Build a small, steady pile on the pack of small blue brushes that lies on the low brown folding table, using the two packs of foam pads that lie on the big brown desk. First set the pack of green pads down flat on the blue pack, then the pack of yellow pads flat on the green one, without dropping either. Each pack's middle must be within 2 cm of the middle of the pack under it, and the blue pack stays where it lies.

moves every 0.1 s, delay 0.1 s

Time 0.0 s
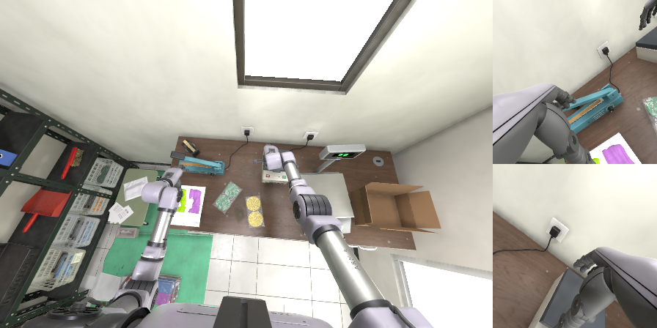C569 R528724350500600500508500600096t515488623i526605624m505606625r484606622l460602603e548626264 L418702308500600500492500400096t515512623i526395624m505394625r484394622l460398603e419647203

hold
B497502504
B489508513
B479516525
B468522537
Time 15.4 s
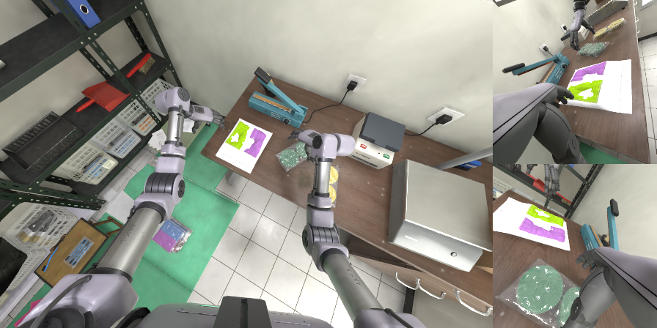C569 R561675338499600501448498586096t515480618i527614619m505616620r483615616l458611597e557642241 L454666361500600500404500473096t515522618i527384619m505383619r483384616l458389597e439619279

R498528501t500501501i500498501m500498501r500498501l502491506
R499520501501500500500t500505503i499494503m500494503r501495503l502489507
R500515500t500509505i499491505m500491505r501492505l503488507
R501508500t500510505i499490505m500489504r501490504l502491505
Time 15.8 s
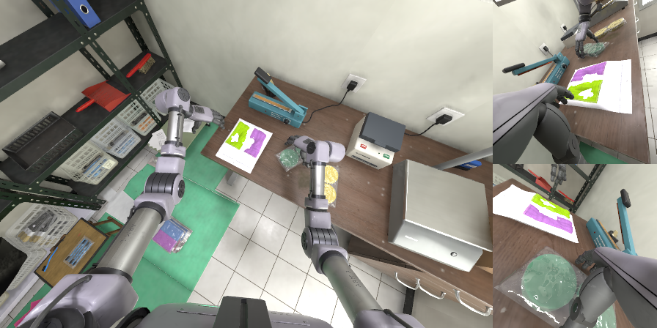C569 R560685338499600502448498585096t515480619i527612620m505614621r483614617l460604602e557642240 L454666361500600500404500473096t515522618i527384619m505383619r483384616l458389597e439619279

R500503500t500510504i499489503m500489502r501489503
Rt500502501i499489502m500487502r501489501
Ri499491500m500489501r501489500l501497501
Rt499504502m500490501r501490500l501496502
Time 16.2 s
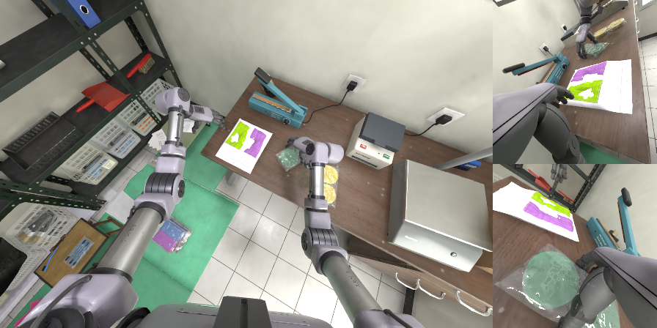C569 R560686339499600503448497585096t516485622i525598625m505604625r485599622l462595607e557642240 L454666362500600500404500473096t515522618i527384619m505383619r483384616l458389597e439619279

Rt499509503i500495500m500488501r500496500
R501505497t500512503i500495501m500494501r500496500
Rt500514503m500494501l501498501
Rt500513502i500497500m500494500
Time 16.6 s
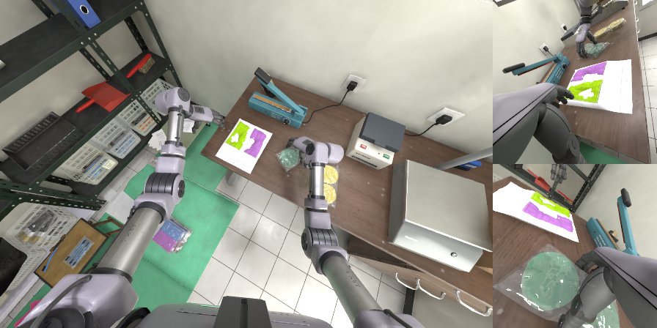C569 R560686339499600503448496585095t515486623i525593625m505599625r485593622l462592608e557642240 L454666362500600500404500473096t515522618i527384619m505383619r483384616l458389597e439619279

Rt500511502
Rt500511502
Rt500511502m500494501
Rm500494501
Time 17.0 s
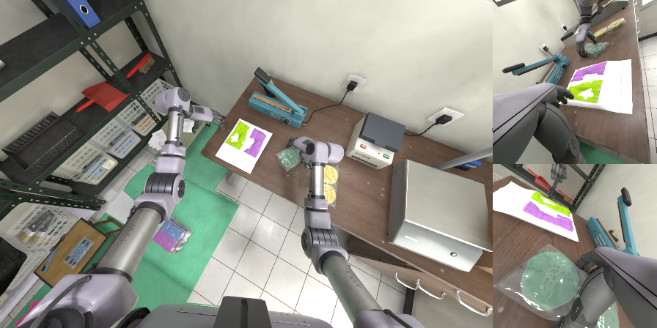C569 R561686339499600503448497585089t515490623i525592625m505596625r485592622l463591608e557642240 L454666362500600500404500473096t515522618i527384619m505383619r483384616l458389597e439619279

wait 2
R500503496t500510501
R499499495499500501500
R499487496t500510501
R499472499t500505501i500497500m500499500r500497500l500498501
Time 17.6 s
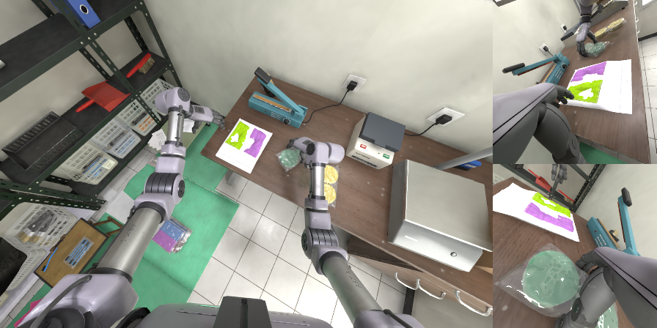C569 R560686338499600502448498585081t515496624i525592625m505592625r485592622l463591608e557642240 L454666361500600500404500473096t515522618i527384619m505383619r483384616l458389597e439619279

R500457501t500509502i499494501m500498500r501494500l501495501
R501449501t500513502i499492501m500497500r501493500l501494501
R501448500t500513501
R500451500
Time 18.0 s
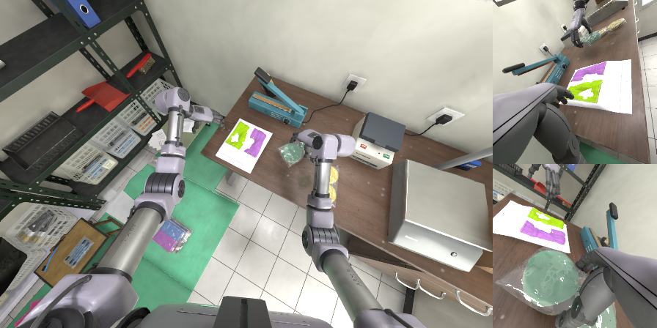C569 R560667338498600502448497585074t516500625i524588626m505590625r486588622l464586609e557641242 L454666361500600500404500473096t515522618i527384619m505383619r483384616l458389597e439619279

R500461501
R500472500t499508500i500495500m500498500r500497500l500498500
R500485500t499507500r500496500l501497500
R500495500t499505500i500496500
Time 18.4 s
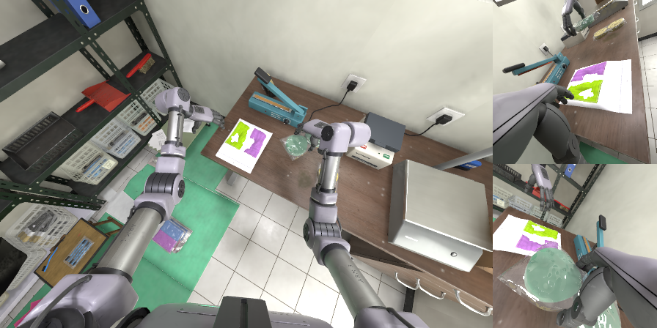C569 R560652338498600502448497585070t516503625i524587626m505589625r486586622l464586609e558639247 L454666361500600500404500473096t515522618i527384619m505383619r483384616l458389597e439619279

R500499500r500496500l501497500
Rt499504500r500496500
Rt500503500i500498500
hold
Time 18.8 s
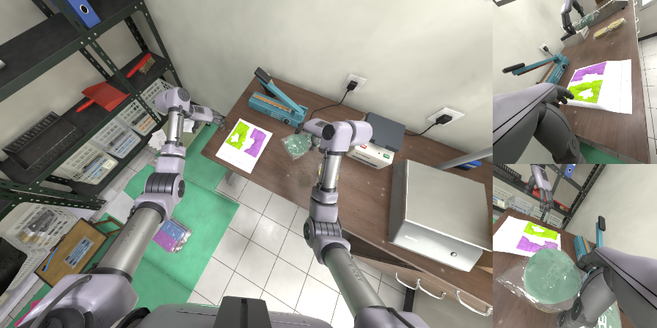C569 R561651338498600502448497585071t515501624i524586626m505588625r486584622l464584609e558638248 L454666361500600500404500473096t515522618i527384619m505383619r483384616l458389597e439619279

Rt500504501
Ri500498500
Rt499504501
hold
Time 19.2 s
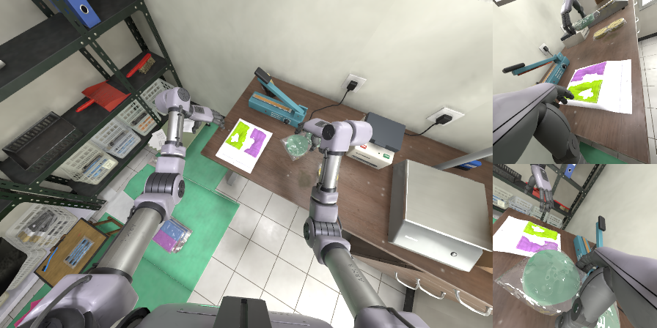C569 R561651338498600502448497585075t516498624i524587626m505588625r486584622l464583609e558638248 L454666361500600500404500473096t515522618i527384619m505383619r483384616l458389597e439619279

Rt499506501
Rt500508501
Rt500511501i500496500 B499498498
Rt500512501m500499500 B495492490
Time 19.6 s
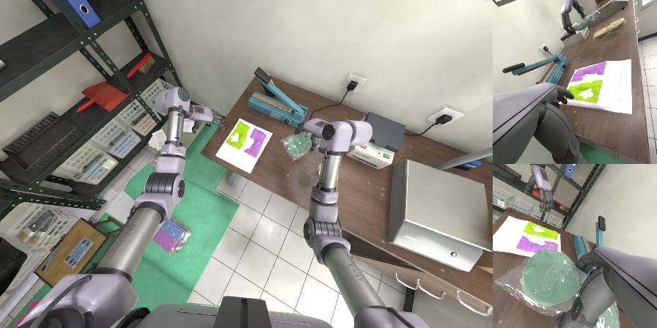C569 R560651338498600502448497585075t516498624i524587625m505588625r486584622l464583609e558638248 L454666361500600500404500473096t515522618i527384619m505383619r483384616l458389597e439619279

B489484478
Rt499507500 B481475464
Rt499505500i500498500 B473465452
Rt499504500 B467458442
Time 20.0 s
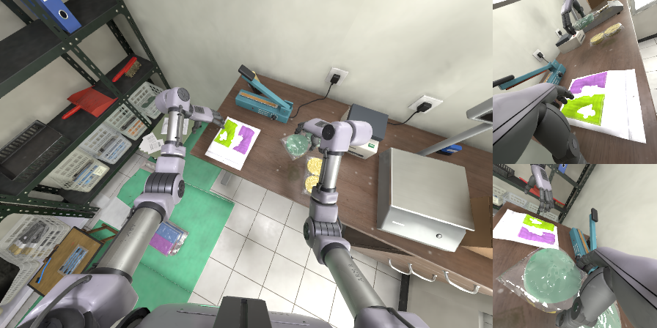C569 R560651338498600502448497585071t516501624i524587625m505587625r486584622l464583609e555638250 L454666362500600500404500473096t515522618i527384619m505383619r483384616l458389597e436619279

B463454435
Rt499504501m500501500 B461452431
B459449427
Ri500498500 B458448426
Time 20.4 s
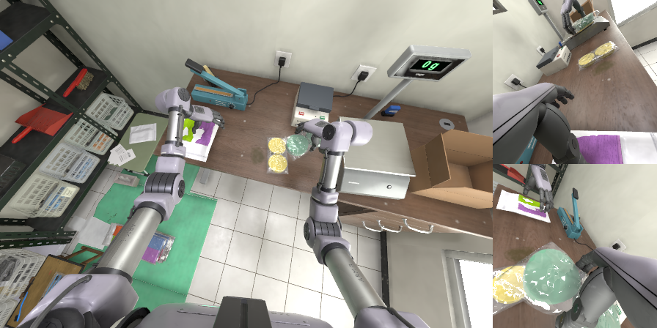C569 R560651338498600502448497585074t516498624i524587625m505588625r486584622l464583609e554638251 L454666362500600500404499473096t515522618i527384619m505383619r483384616l458389597e434619279

B460450429
Rt500508501i500497500m500499500 B463454435
Rt500510501i500496500 B468460443
B474467452
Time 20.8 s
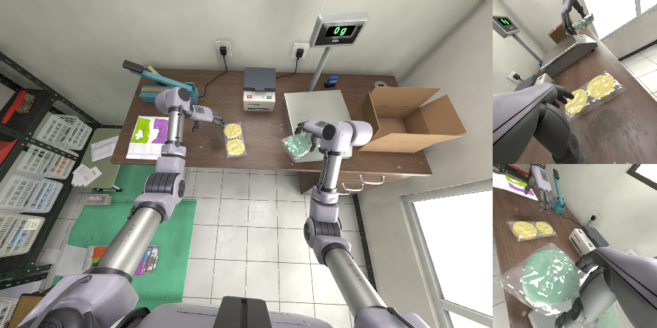C569 R561651338498600502448497585075t515498624i524587625m505588625r486584622l464583609e555638251 L454666361500600500404500473096t515522618i527384619m505383619r483384616l458389597e435619280

B480475464
Rt499507500i500497500 B488484477
Rt499505500i500498500 B495493490
hold
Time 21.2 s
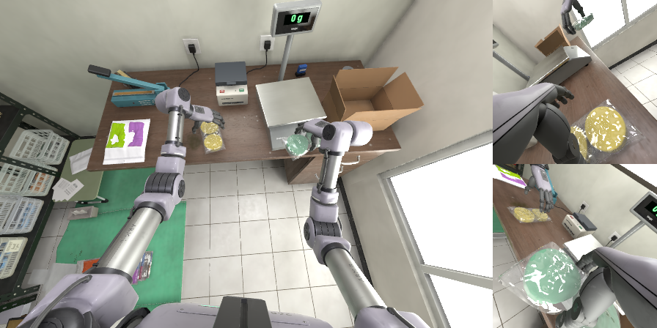C569 R561651337498600502448497585072t516500624i524586625m505588625r486584622l464583609e557638248 L454667361500600500404499473096t515522618i527384619m505383619r483384616l458389597e438619279

hold
Rt500505501
hold
hold
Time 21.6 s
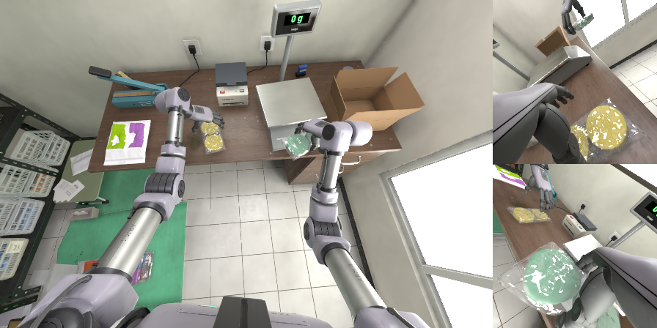C569 R561651338498600502448497585074t516498624i524587625m505588625r486584622l464583609e558638248 L454666361500600500404500473096t515522618i527384619m505383619r483384616l458389597e439619279

hold
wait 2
Rm500501500
hold
L500501500t500499500i500501500m500501500r500501500l500501500
